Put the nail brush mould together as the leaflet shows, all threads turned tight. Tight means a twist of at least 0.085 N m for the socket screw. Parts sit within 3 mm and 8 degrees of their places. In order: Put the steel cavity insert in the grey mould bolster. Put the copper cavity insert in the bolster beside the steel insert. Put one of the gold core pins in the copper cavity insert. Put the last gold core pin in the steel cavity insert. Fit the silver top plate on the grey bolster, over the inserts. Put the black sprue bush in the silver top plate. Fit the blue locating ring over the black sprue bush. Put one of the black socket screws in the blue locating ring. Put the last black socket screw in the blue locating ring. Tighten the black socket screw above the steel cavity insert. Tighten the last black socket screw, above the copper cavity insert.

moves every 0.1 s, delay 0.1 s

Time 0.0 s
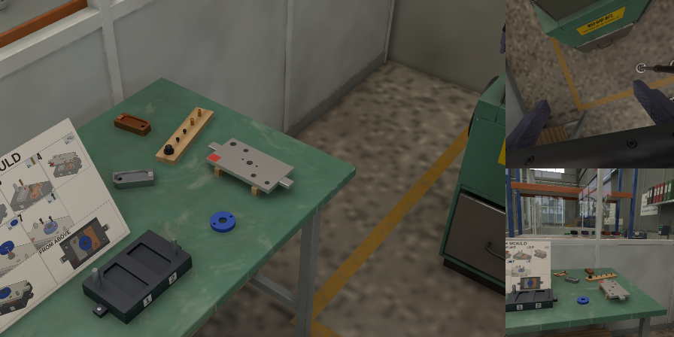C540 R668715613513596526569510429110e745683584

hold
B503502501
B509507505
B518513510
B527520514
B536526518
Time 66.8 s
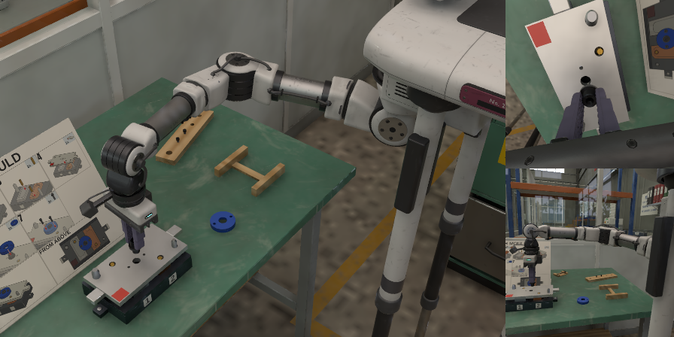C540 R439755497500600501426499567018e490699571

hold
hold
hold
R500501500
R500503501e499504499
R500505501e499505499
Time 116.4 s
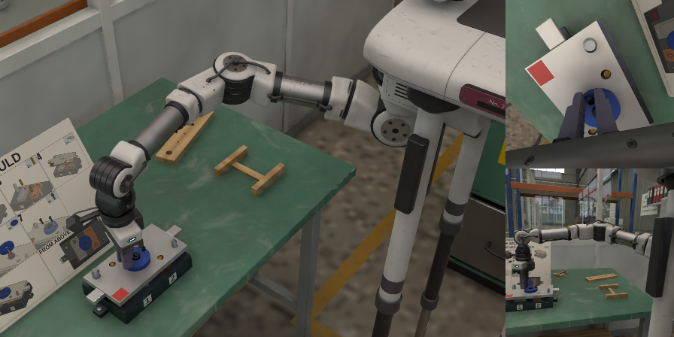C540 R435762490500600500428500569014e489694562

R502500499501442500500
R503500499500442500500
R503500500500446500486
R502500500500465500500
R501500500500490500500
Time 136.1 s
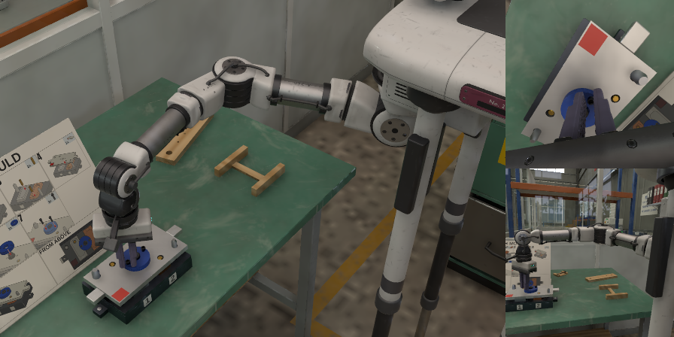C540 R436762490499600500401499486009e489697563

R498500501499556499500
R498500501499558500500
R498500502499558500500
R498500502499558500500
R499500503499558499500
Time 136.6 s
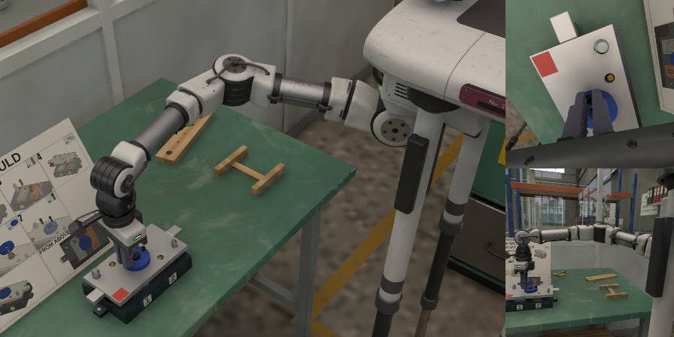C540 R435762490500600500437500578009e489695562

R499500503499554499500
R500500502500534500500
R500500501500513500500
hold
hold
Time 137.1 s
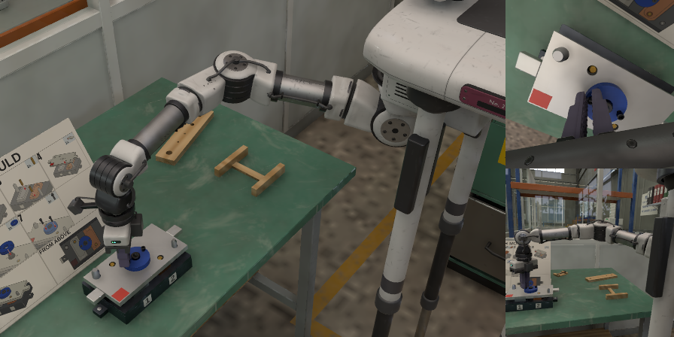C540 R434762491500600500495500600009e489693562

R500500500500500500510
R500500500500497500506
R500500499500477500500
R501500498501455500500
R501500497501445500500
R502500497501443501500
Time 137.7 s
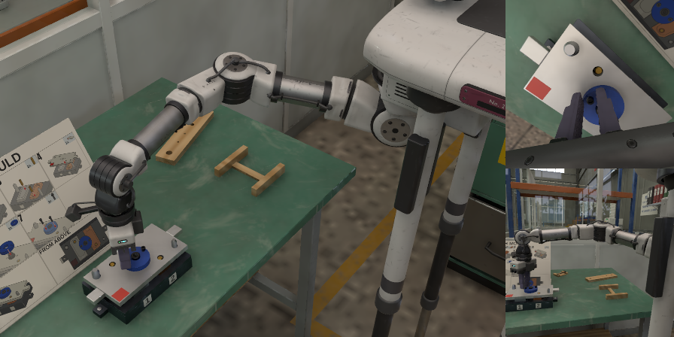C540 R435762491500600500463500593018e489694562

R502500498501442501500
R503500499501442500500
R503500500501442500500
R503500500501446500486
R502500500500465500500
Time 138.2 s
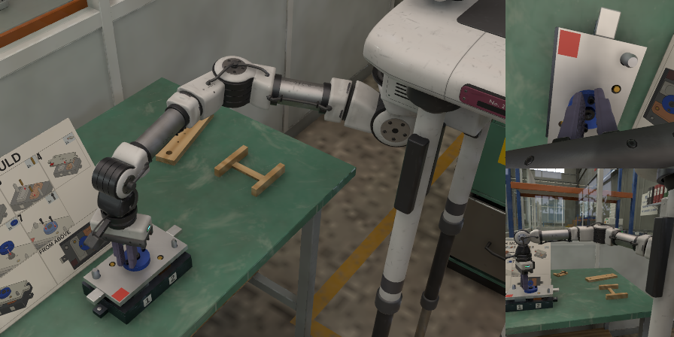C540 R436762490500600500400500502015e489697563

R500500499500490500500
R498500500500521500500
R498500500499545500500
R497500501499555500500
R497500501499557499500
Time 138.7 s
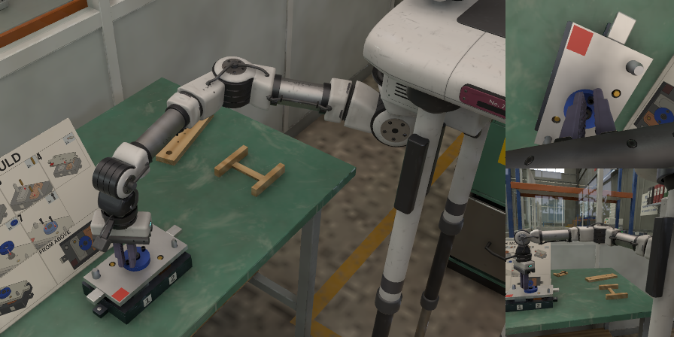C540 R436762490499600500403500525008e489696563

R498500502499558499500
R498500502499558500500
R498499503499558500500
R499499503499554500510
R499499502500535500507
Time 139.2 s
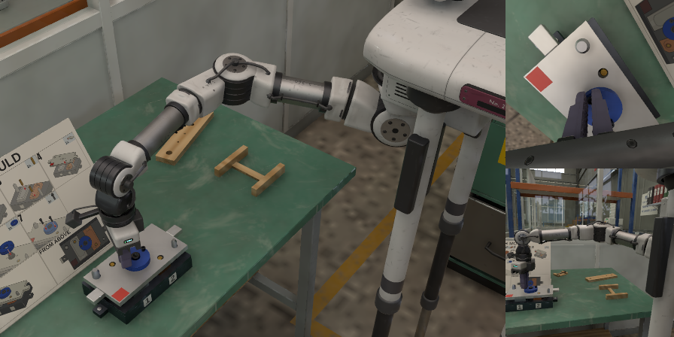C540 R435762491500600500465500594008e489694562

R500499501500510500500
R500499499500479500500
R501500498501455500500
R502501497501444500500
R502501497501442500500
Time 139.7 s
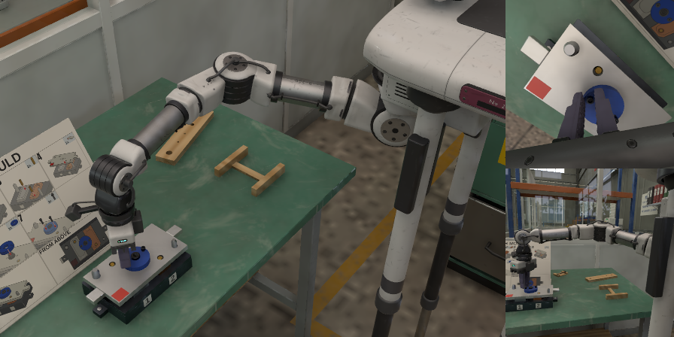C540 R435762491500600500453500588015e489695562

R502500498501442500500
R503500498501442500500
R503500499501443501500
R503500500500446500485
R502500500500465500500
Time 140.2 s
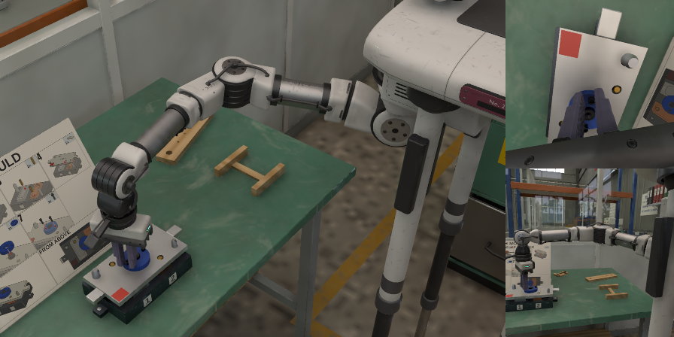C540 R436762490500600500401500512015e489697562

R500500500500490500500
R498500500500521500500
R497500500500545500500
R498500501499556500500
R498500501499558500500
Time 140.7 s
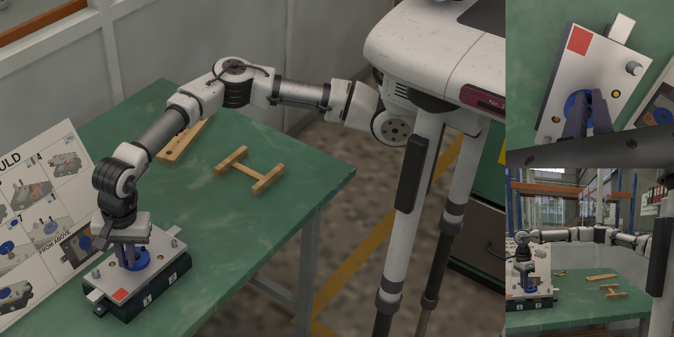C540 R435762490500600500403500525009e489696562

R498500502499558499500
R498500502499558499500
R499500503499558500500
R499500503500554501510
R499500502500535500507
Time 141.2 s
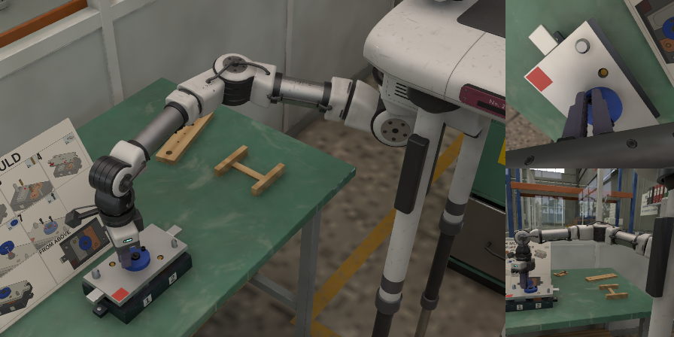C540 R435762491500600500474500597008e489694562

R500500501500511500500
R500500499500480500500
R501500497501455500500
R501500497501444500500
R502500498501442500500
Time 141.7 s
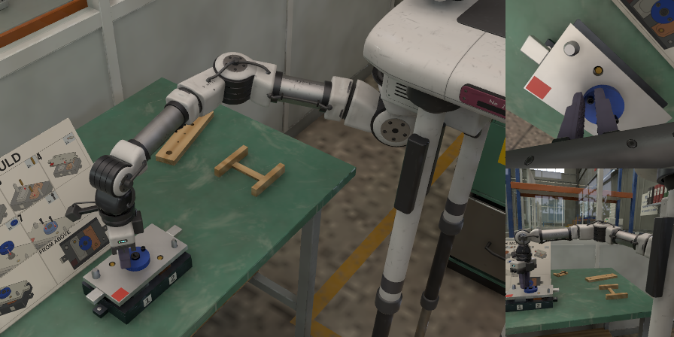C540 R435762491500600500463500593015e489695562

R502500498501442500500
R503500498501443500500
R503500499500443500500
R503500500500446500485
R502500500500465500500
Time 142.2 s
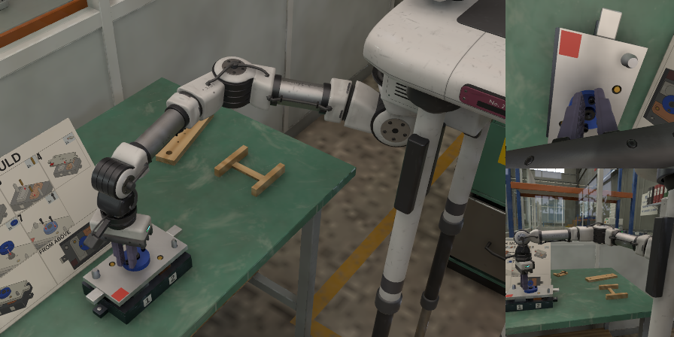C540 R436762490500600500400500502015e489697563

R501500500501486500500
R501500500501497500500
hold
hold
R500500500500511500500
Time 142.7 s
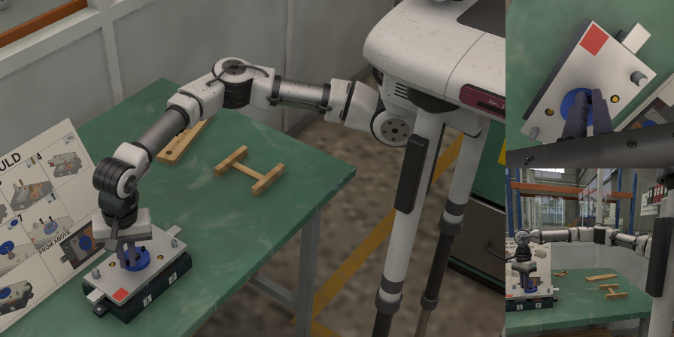C540 R436762490500600500402500480009e489698563

R499500500499521500500
R499500500499526500500
R499500501500526500500
R499500500500520500500
R500500500500513500500
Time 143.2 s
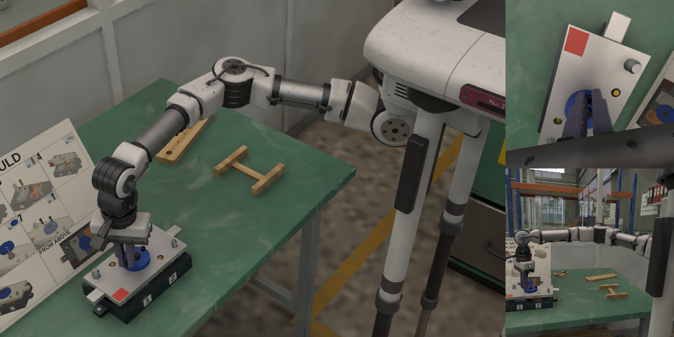C540 R436762490500600500401500514008e489697563

R500500500500509500500
R500500500500508500500
R500500500499508500500
R500500500499510500500
R500500501500516500500
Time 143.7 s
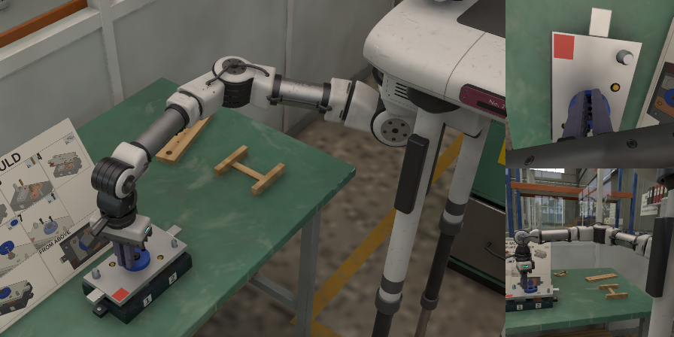C540 R435762490500600500405500533008e489697562

R499500501500521500500
R500500500500494500500
hold
hold
hold
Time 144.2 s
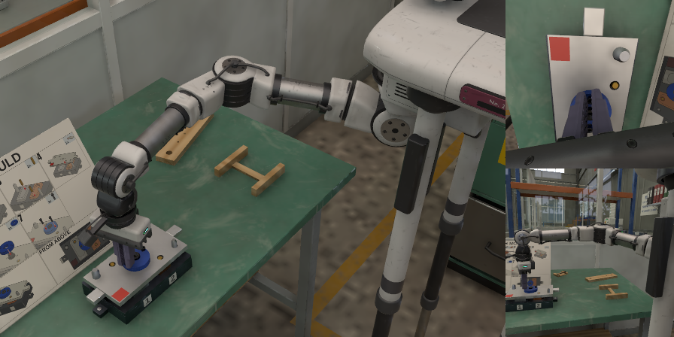C540 R435762490500600500407500538008e489696563

hold
R500500500500500500510
R500500500500500500507
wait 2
R500500499500494500500
R501500499500479500500
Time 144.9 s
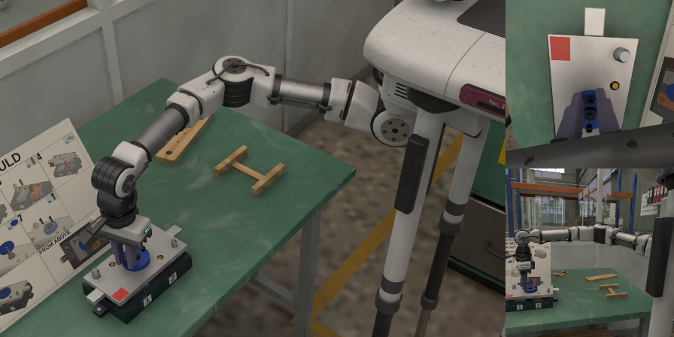C540 R435762490500600500407500537016e489697563

R502501499501467500500
R502501500501462500500
R502500500501467500486
R501500500500482500500
R501500500500494500500
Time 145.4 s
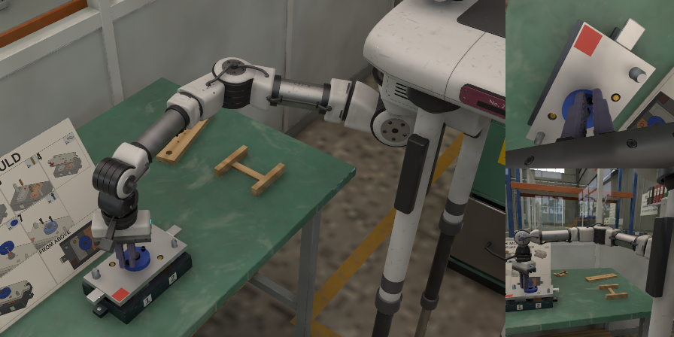C540 R436762490500600500401500486009e489698563

hold
R500500500500509500500
R498500500500531500500
R497500500499550500500
R497500501499557500500
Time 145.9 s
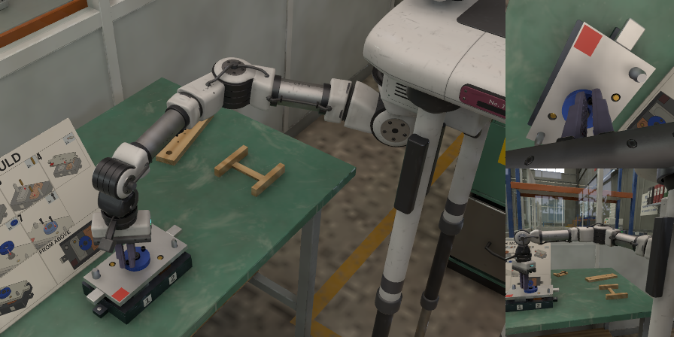C540 R436762490500600500400500500009e489697562

R498500502499558500500
R498500502499558500500
R498500502499559500500
R499500502499559500500
R499500502499549500500
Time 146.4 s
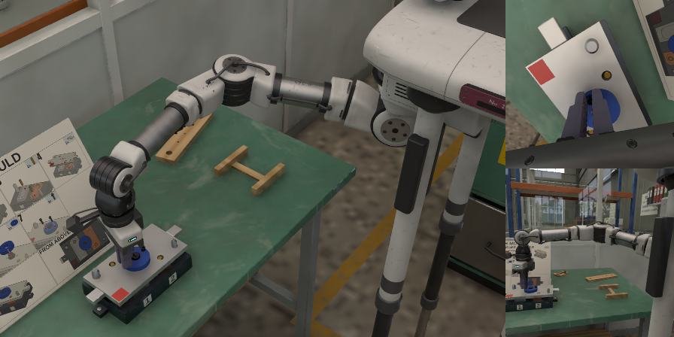C540 R435762491500600500451500587009e489695562

R500500501500527500500
hold
hold
R500500500500501499510
R500500500500501499507
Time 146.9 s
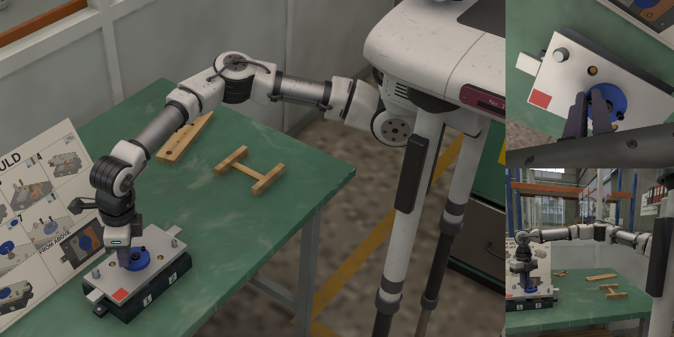C540 R434762491499600500494500600008e489694562

hold
R500500500499500500500
hold
R500500500500500500500
R500499500
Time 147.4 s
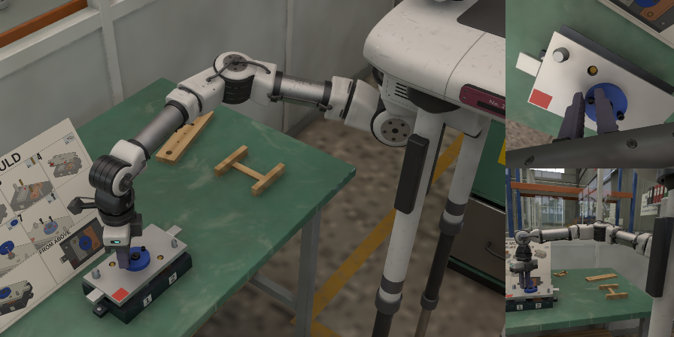C540 R434762491500600500495500600015e489694562

R500494500
R501488500
R503489503
R507493506
R513497512
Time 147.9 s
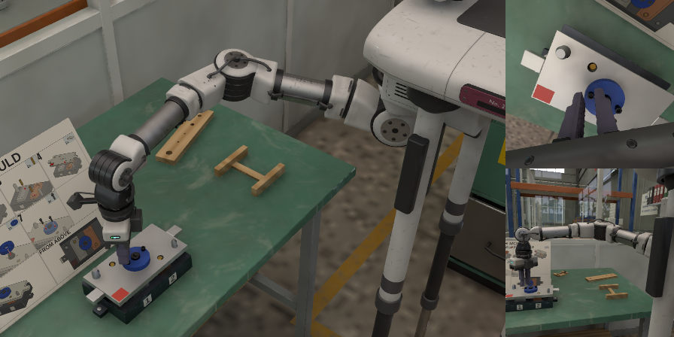C540 R435758492500600500495500600015e490691564

R518499516
R518500517
R516500514
R511503509
R505507505
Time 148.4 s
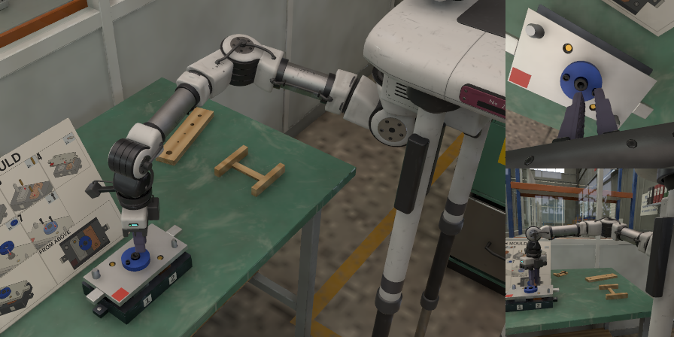C540 R444757499500600500495500600015e493689575

R501510502
R500511501
R500507500
hold
hold
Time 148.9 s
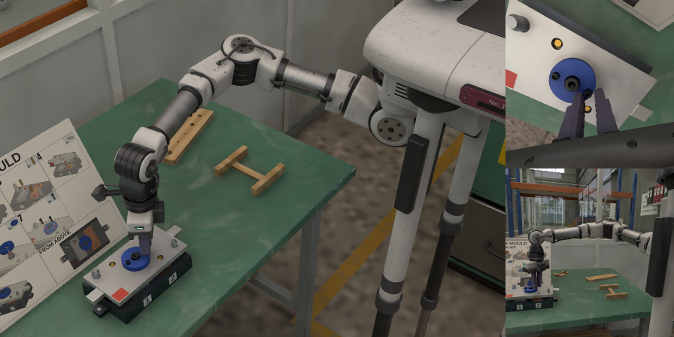C540 R444761500500600500495500600015e493691575

R500500501501476500500
R499500502501453500500
R499500503501443500500
R498500503501443500500
R498501502500442500500
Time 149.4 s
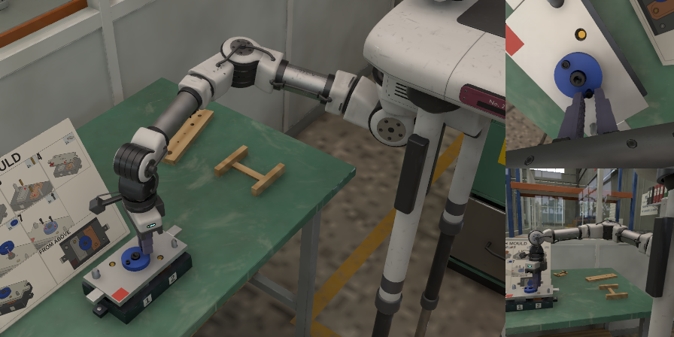C540 R444761501500600500443500582015e493693576

R497500501500442500500
R497500501501443501500
R498500500501446501485
R499500500500465500500
R499500500500490500500
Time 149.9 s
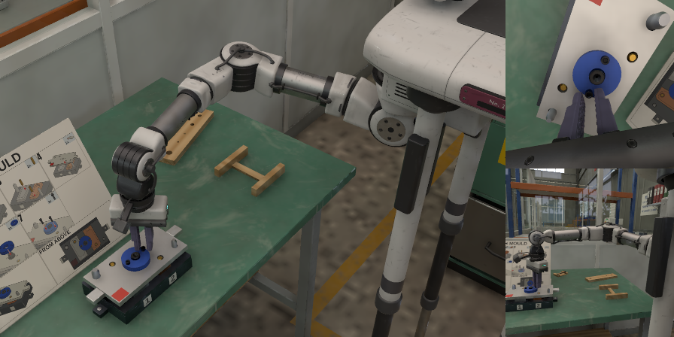C540 R443762502500600500400500492015e492696577

R501500500500521500500
R502500499500545500500
R503500499499556499500
R503500499499557500500
R503500498499558500500
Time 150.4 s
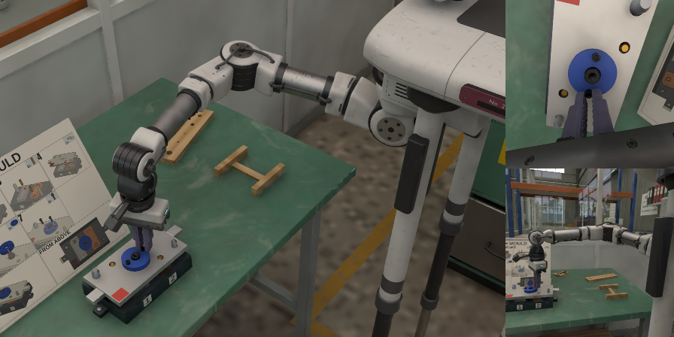C540 R443762502500600500406500535009e493695577

R502499498499558500500
R502499497499558500500
R501499497499554499510
R501499498499535500506
R500499499499510500500
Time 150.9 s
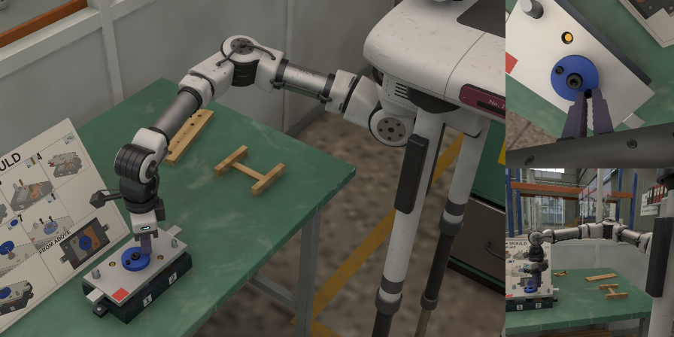C540 R444762500500600500483500599009e493691575

R500500501500479500500
R499501503501455500500
R498500503501444500500
R498500503501442500500
R498500502501442500500
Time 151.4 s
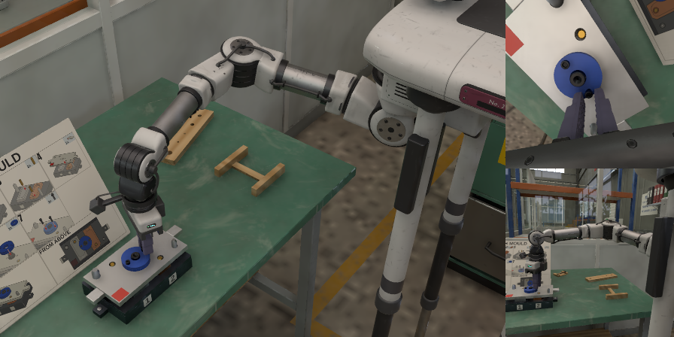C540 R444761501500600500444500583015e493693576

R497500502500442500500
R497500501500442500500
R497500501501446500485
R499500499501465501500
R500500499500490501500
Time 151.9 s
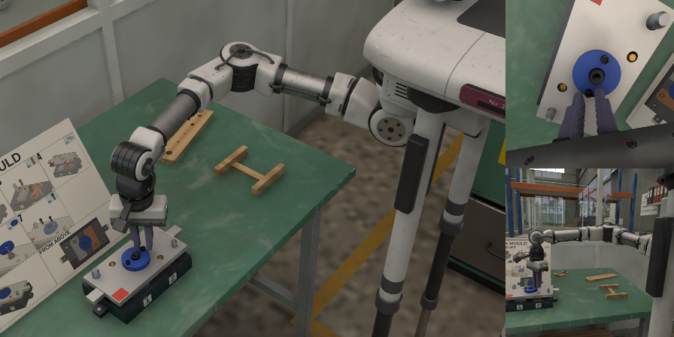C540 R443761502500600500400500492015e492696577

R501500500499521500500
R503500500499545499500
R503500500499556499500
R503500499499558499500
R503500499499558500500
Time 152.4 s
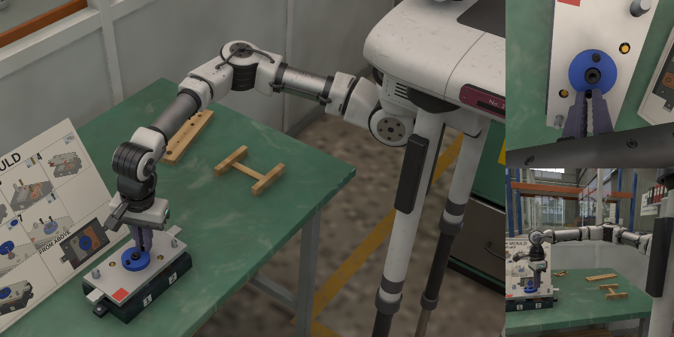C540 R443762501500600500406500534009e493695577

R502500498500558500500
R502500498499558499500
R501500497499554499510
R501500498500535499506
R501500500500510500500
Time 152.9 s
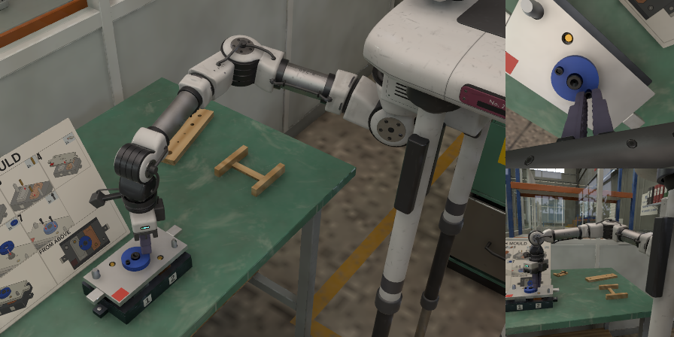C540 R444762500500600500490500600009e493691575

R500500501500479500500
R499500502500455500500
R498500503501444500500
R498500503501442500500
R498500502501442500500
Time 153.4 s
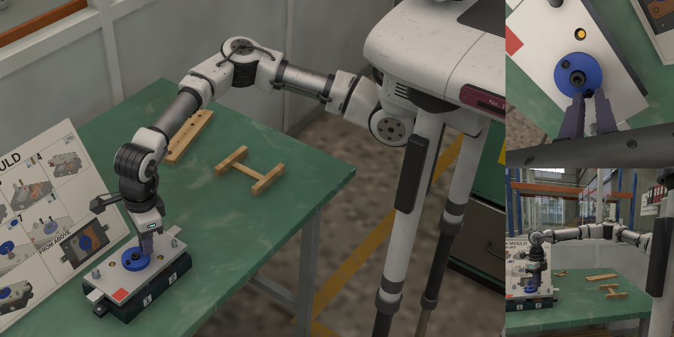C540 R444762501500600500435500576015e493693576

R497500502500442500500
R497500501500442501500
R497500500501446501486
R499500500501465500500
R500500500500490500500
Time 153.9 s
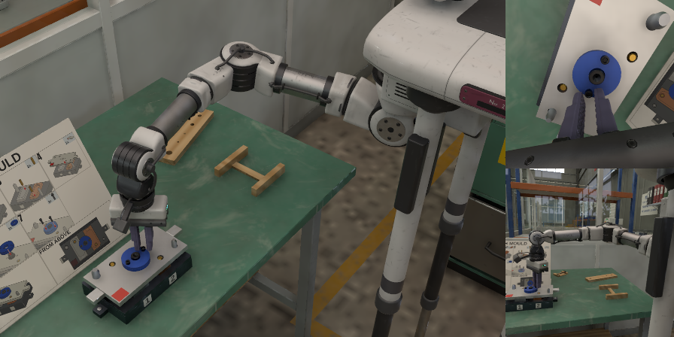C540 R443762502500600500400500492015e492696577

R501500500500521500500
R503500500499545500500
R503500499499556500500
R503500499499558499500
R503500498499558499500
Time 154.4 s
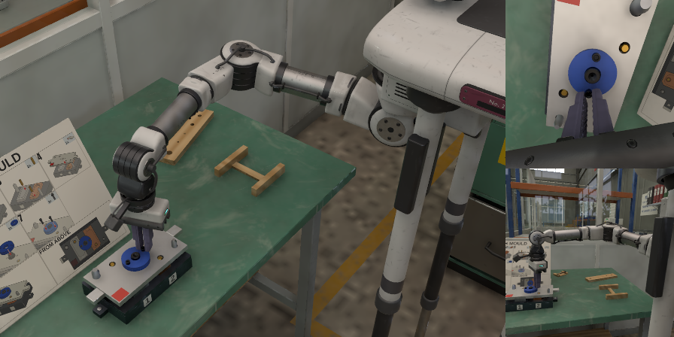C540 R443762502500600500406500534009e493695577

R502500498499558500500
R501500497499558500500
R501499497499554499510
R500499498499535500506
R500499499500510500500
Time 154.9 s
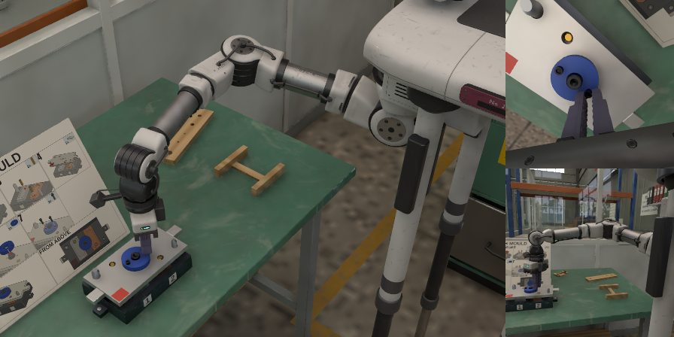C540 R444762500500600500490500599012e493691575

R500500502500479500500
R500501503500455500500
R499501503501444500500
R498500502501442500500
R498500502501442500500
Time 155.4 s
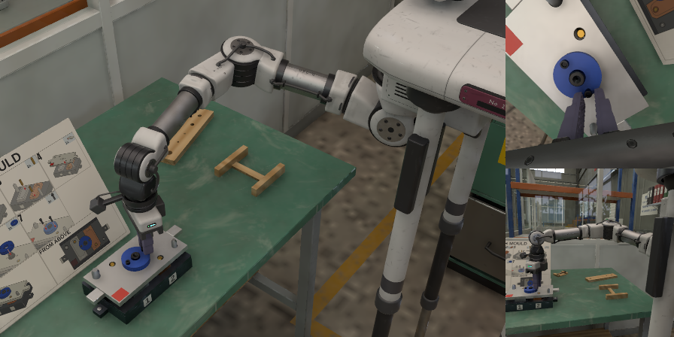C540 R444762501500600500435500576015e493693576

R497500502501442500500
R497500501500442500500
R497500500500446500485
R498500500500465500500
R499500499500486501500
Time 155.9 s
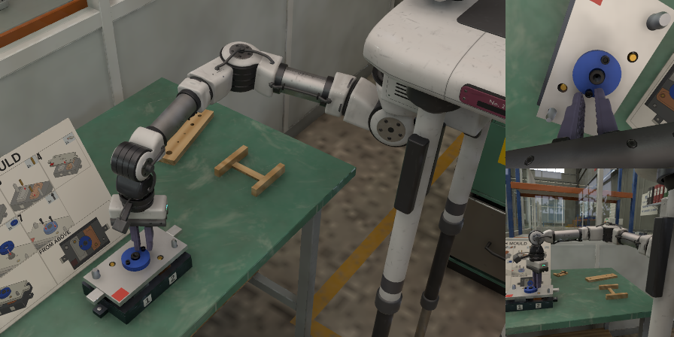C540 R443762502500600500401500486015e492697577

hold
R500500500
R500500500500500500500
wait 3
R502500500500524500500
R503500500500548500500
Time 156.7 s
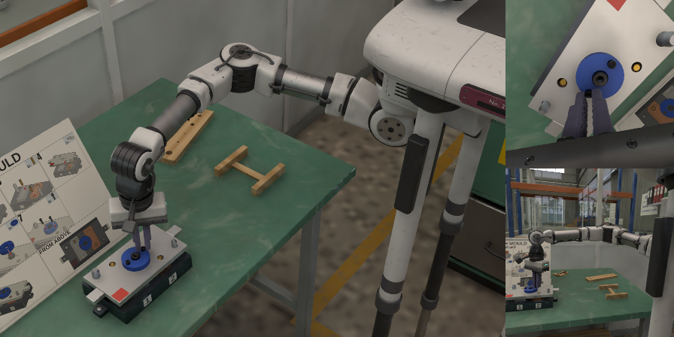C540 R443762502500600500400500493009e492696577

R503500499499557500500
R503500499499557500500
R503500498499558499500
R502500497499558499500
R501500497499558500500
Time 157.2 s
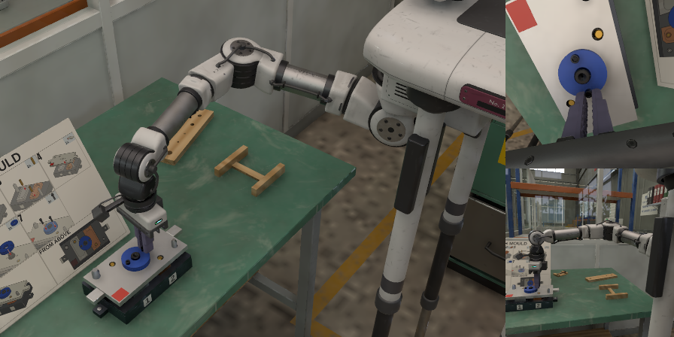C540 R444762501500600500437500578009e493693576

R501499497499554500510
R500499498499535500506
R500499499499510500500
R500499501500479500500
R499499502500455500500
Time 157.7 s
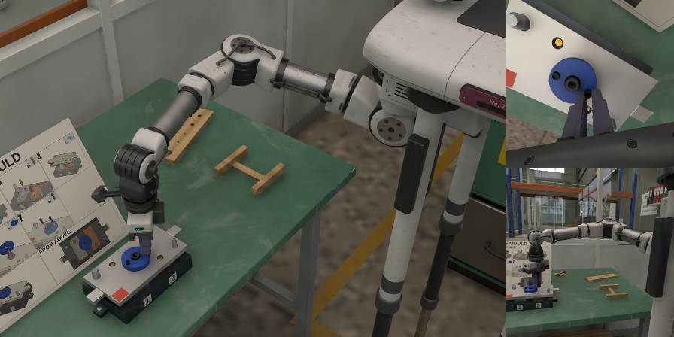C540 R444762500500600500489500599014e493691575

R498501503500444500500
R498501503501442501500
R498500503501442501500
R498500502501442500500
R497500501501442500500
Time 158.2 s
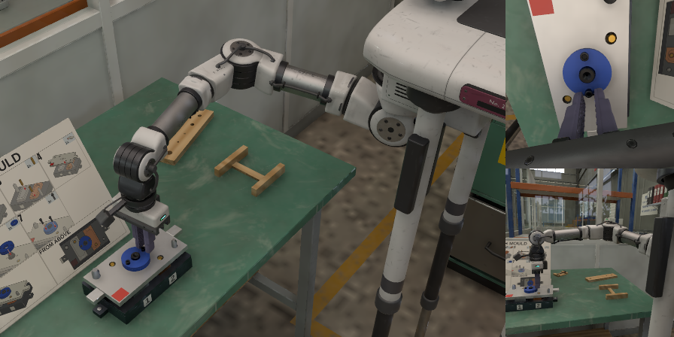C540 R444761502500600500409500542015e493694577

R497500500501446500486
R498500500500465500500
R500500499500490500500
R501500500500521500500
R503500500499545500500
